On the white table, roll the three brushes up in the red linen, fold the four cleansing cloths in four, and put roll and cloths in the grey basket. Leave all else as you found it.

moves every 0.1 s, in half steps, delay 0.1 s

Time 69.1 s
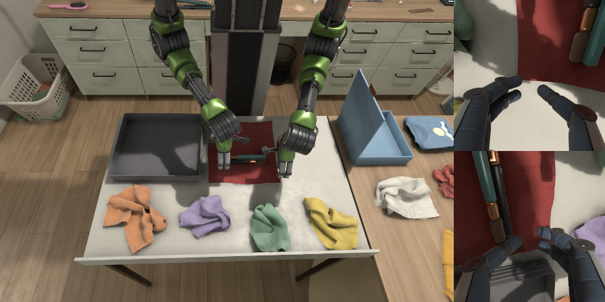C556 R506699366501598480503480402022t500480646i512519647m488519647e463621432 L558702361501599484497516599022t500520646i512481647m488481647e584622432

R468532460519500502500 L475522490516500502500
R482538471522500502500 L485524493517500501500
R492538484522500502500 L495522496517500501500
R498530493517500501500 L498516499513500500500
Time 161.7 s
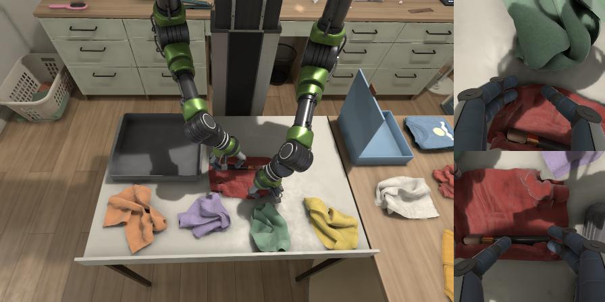C556 R510699362507600500400507500048t500467645i512532647m488532647e463620441 L543707339506600500402506479033t500526646i512475647m488475647e580623421

R480496461501510506500t500504499i500497499 L507496508499492504500
R480498461501510506500t500503500i500497500m500497500 L507498508499492504500
R481502462499510504500t500503500i500498500 L507498508499492504500
R481508462499510504500t500508498i500494499m500494499 L508498506500492503500
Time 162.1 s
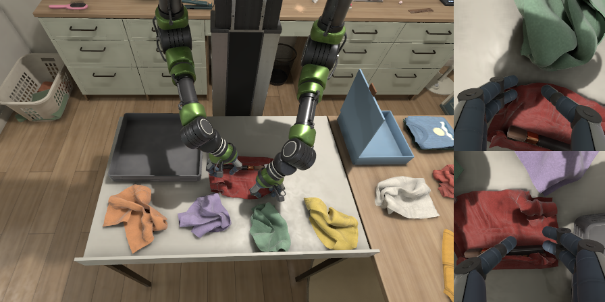C556 R507698356504600501400504505036t500473645i512526646m488526646e466621437 L544706340504600500403504474033t500526646i512475647m488475647e581623423

R483516464499510504500t500501500i500499500m500499500 L508498506500492503500
R485522468499512504500t500505499i500496499m500495499 L508498506499492502500
R487524472499510504500t500498502i500500501m500500501 L505500507499492502500
R487524477499510504500t500502500i500498500m500498500 L505500507499492502500
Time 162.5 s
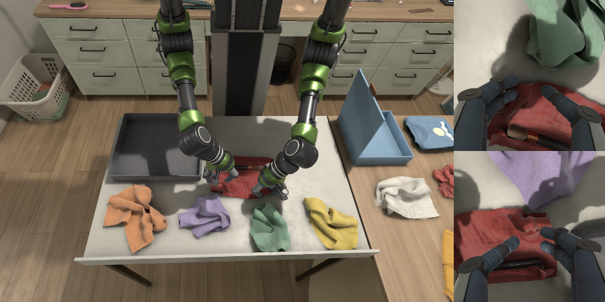C556 R504701349502600500401502511027t500478644i512523646m488522646e467621433 L545706341502600500405502470033t500526646i512475647m488475647e582623425

R491520483500508503500t500498501i500500501m500501501 L503498505500494500500
R494516488m500501500 L503498505500496500500
R498510493
hold
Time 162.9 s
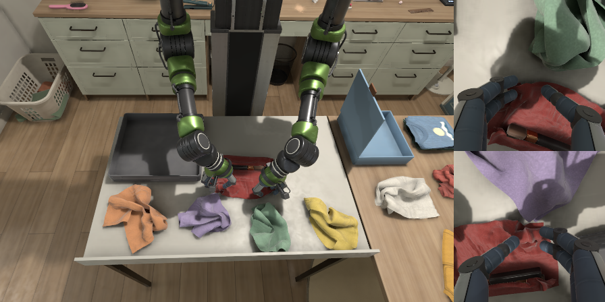C556 R502705346501600501401500515029t500477646i512523647m488523647e468622429 L546706341502600500406502467033t500526646i512475647m488475647e582622426

hold
hold
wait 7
R499502502 L500502503
R500508503499500502500 L500508503
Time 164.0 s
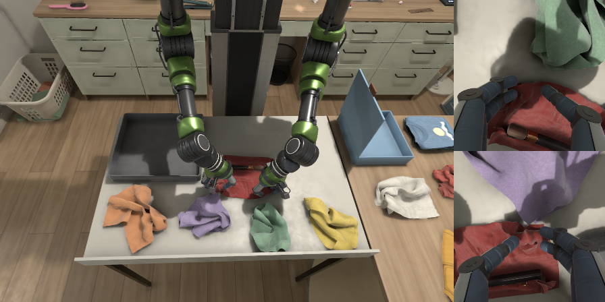C556 R502705346500600500401500515029t500476646i512523647m488523647e468622429 L546706342502600500406502467033t500526646i512475647m488475647e582622427

R500518503 L500516503
R501524506 L499522504
R499528504499500502500 L499524504
R499528504 L501522506
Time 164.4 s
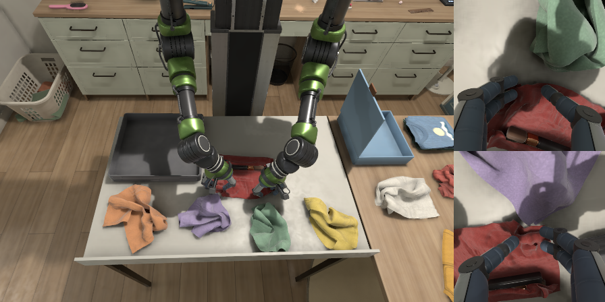C556 R502708346500600500401500515029t500476646i512523647m488523647e468622428 L546709342502600500406502467033t500526646i512475647m488475647e582622426

R501526506499500502500 L501520506498498499500
R500522503 Lt500501500
R499520504500498503500 L502514507
R499514504 L501508506m500501501
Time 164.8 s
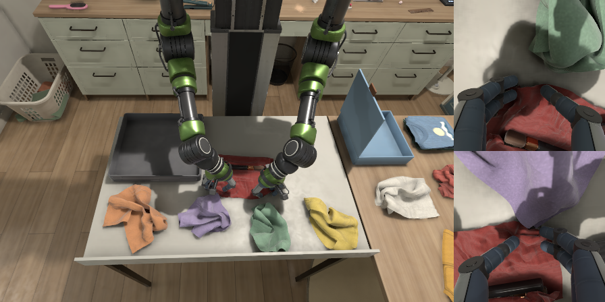C556 R502710346499600499401500516029t500477645i512523647m488523646e469622428 L546710342502600499406502466032t500525645i512475647m488475646e582622426

R499510504t500498501 L501506506
R499506504502500501500m500500501 Lt500501501
Rt500497501
Ri500501500
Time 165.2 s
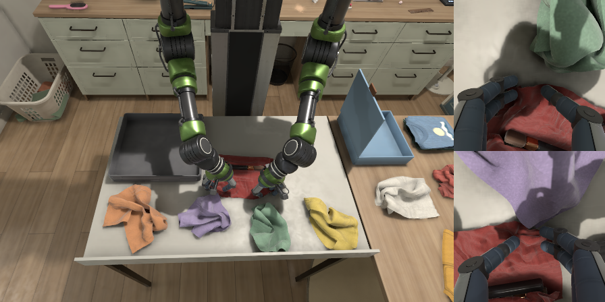C556 R503710346499600499401499515028t500477645i512523647m488523646e468622428 L546710342502600500406502466032t500525645i512475647m488476646e582623426

Rt500497501 Lm500500501
Rt500497501m500500501
R499506504 Lt500502501
Rt500496502 Lm500499501
Rt500501501i500496500m500496500 Lt500497501i500505500m500504501
Rt500504500i500495500m500495500 Lt500495500m500505500
R501506506t500505500m500495500 L499508504t500495500i500505500
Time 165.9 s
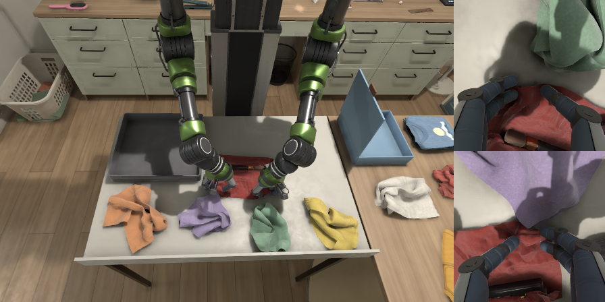C556 R502710346499600499401499515027t500477645i512522646m488521647e468622428 L546709342502600499406502466030t500524646i512477647m488477647e582622426

R503506505t500505500i500495500m500495500 L496506505t500494500i500505500m500506500
R505506507t500504500i500495500m500495500 L495506503t500495500i500505500
R505506507t500504500i500495500m500495500 L493506502500500500500t500495500i500505500m500504500
R505506507t500504500i500495500m500495500 L493506502t500495500i500505500m500505500
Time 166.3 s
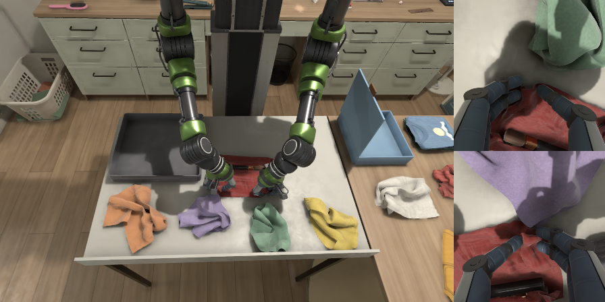C556 R503710347499600499401499515016t500483645i512516647m488515646e468622428 L545710342502600500406502466018t500518645i512483647m488483646e582622426

Ri500495500m500496500 L493506502t500495500i500505500
R503506505t500503500i500495500m500496500 Lt500495500i500505500m500504500
R503506505t500503500i500495500m500496500 L496504502t500495500i500506500m500504501
Rt500503501i500495500m500496501 L498506503t500496500i500506500
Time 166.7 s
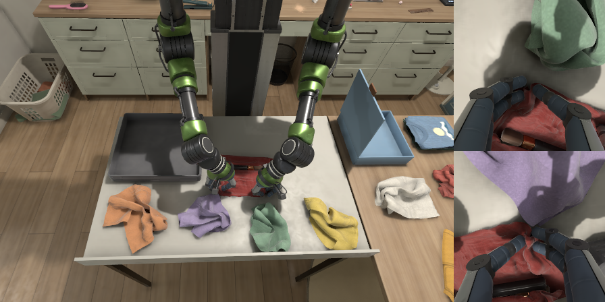C556 R504710347499600499401499515006t500487645i512511646m488510646e468622428 L544710342502600499406502466007t500512645i512489647m488487646e582622426

Rt500503501i500496500m500496501 Lt500496500i500506500m500504501
Rt500503500i500496500m500496500 Lt500495500i500506499m500504500
Rt500505500i500495500m500495500 L500506503t500495500i500506499m500504500
Rt500501500i500495500m500495500 Lt500499499i500501499m500500501
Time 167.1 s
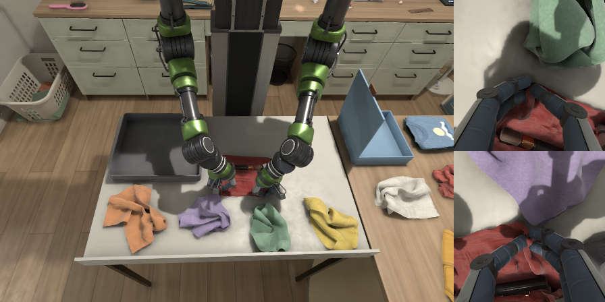C556 R504710347499600499401499515000t500489645i512507647m488506647e468622428 L544710342502600500406502466000t500509646i512495647m488491646e582622426

Ri500495500m500495500 Lt500494497i500505498m500504499
Rt500503499i500497499m500498499 Lt500488494i500509496m500509496
Rt500510496i500493496m500494497 Lt500485492i500511495m500511495
R499506504t500515493i500489494m500490495 Lt500486493
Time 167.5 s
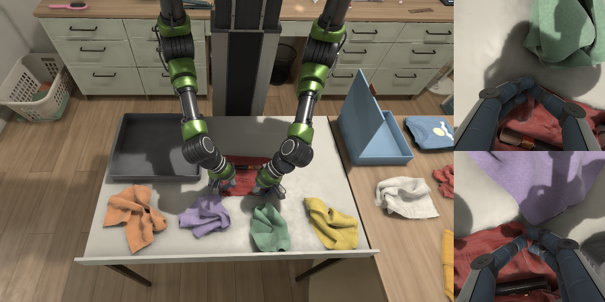C556 R504710347499600499401499515000t500489646i512504647m488504647e468622428 L544710342502600500406502466000t500506645i512499645m488493645e582622425

Rt500517492i500488494m500489494
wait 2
Rt500515493
L502502501
R498500506 L502498501
R498494506 L502492504
R497484508 L502482507
R497474510 L503472510
